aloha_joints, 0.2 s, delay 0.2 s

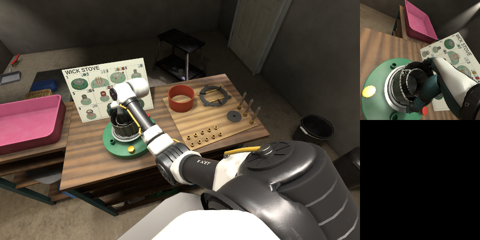R joints 33 -3 76 17 -78 -31, 600 -149 168, 0 1 -100, 84 55 0, 96, tips 16 -24 117, 21 114 120, 4 112 122, -12 108 121, -28 105 102. Torso joints 459. Base. Head -39 52. Camera 52 -50 775, 48 -39 -79, -62 -78 0
[0.582, -0.047, 1.326, 0.304, -1.357, -0.543, 1.00, 0.016, -0.024, 0.117, 0.021, 0.114, 0.120, 0.004, 0.112, 0.122, -0.012, 0.108, 0.121, -0.028, 0.105, 0.102, 0.459, 0.000, 0.000, 0.000, -0.674, 0.901]

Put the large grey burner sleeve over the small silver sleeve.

[0.577, -0.046, 1.302, 0.308, -1.328, -0.553, 1.00, 0.013, -0.015, 0.120, 0.020, 0.101, 0.124, 0.004, 0.104, 0.123, -0.011, 0.104, 0.122, -0.028, 0.105, 0.102, 0.459, 0.000, 0.000, 0.000, -0.673, 0.901]
